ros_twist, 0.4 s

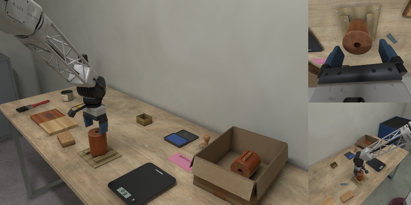R 640 395 144, 0 0 -100, -12 99 0, 94. Camera 141 -567 686, 61 70 -38, 75 -66 -2

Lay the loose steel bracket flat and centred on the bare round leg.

twist: {linear: {x: 0.049, y: 0.136, z: 0.030}, angular: {x: 0.00, y: 0.00, z: 0.54}}
gripper: {position: 0.057}
